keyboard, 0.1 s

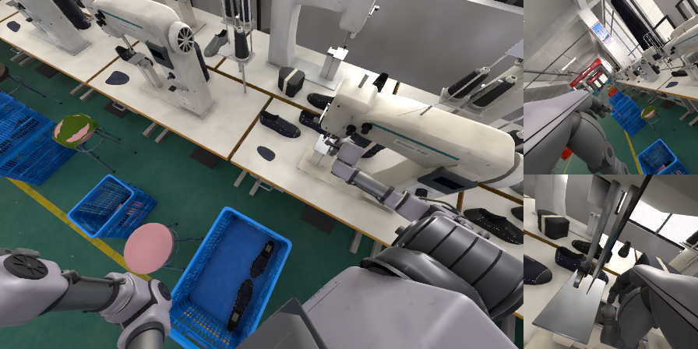R 346 744 419, -13 98 13, 60 -3 80, 8, tips 15 29 109, 22 59 110, 5 45 62, -12 43 56, -28 40 51. L -495 350 5, -42 88 21, 73 46 -51, 96, tips 15 12 123, 26 -105 124, 5 -106 125, -16 -106 122, -40 -102 103. Base. Head -35 69. Camera 925, 0 93 36, 100 0 0

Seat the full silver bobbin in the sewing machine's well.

R> f2 x8
